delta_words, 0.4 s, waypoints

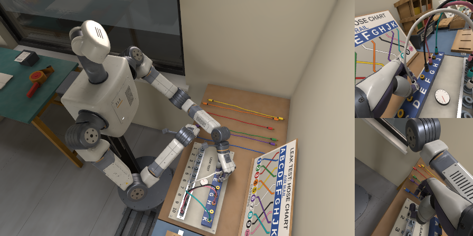R -29 1088 646, -3 100 1, 29 0 96, 13, tips 17 27 106, 17 67 108, 7 43 74, -10 40 66, -21 39 59. L 119 1131 437, -26 91 -31, -50 15 85, 0, tips 17 -38 123, 16 -58 125, 7 -45 62, -10 -43 56, -22 -42 51. Base. Camera 1203, -7 81 58, 100 8 0

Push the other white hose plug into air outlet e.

R right 1 tipaway 0 open 1t500500500i500500500m500500500r500500500l500500499 L right 2 down 1 away 2 open 8t499508501i499493500m500501505r500502504l500502504 B500500500
